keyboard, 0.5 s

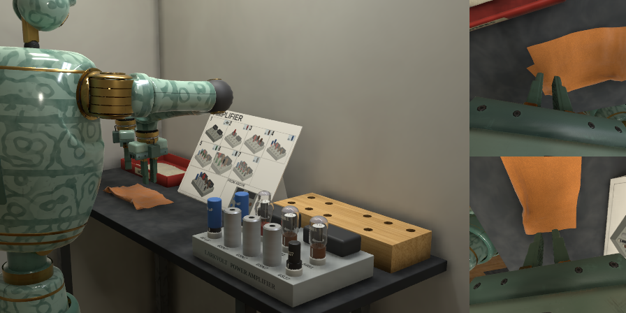R -260 541 1919, 1 100 2, 78 -2 63, 17. L -351 538 2084, 1 100 -1, 19 -1 -98, 17. Base. Camera 624, 0 24 97, 100 0 0

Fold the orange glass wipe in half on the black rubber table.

R> d21 f2 L> d20 f3 w14 q18
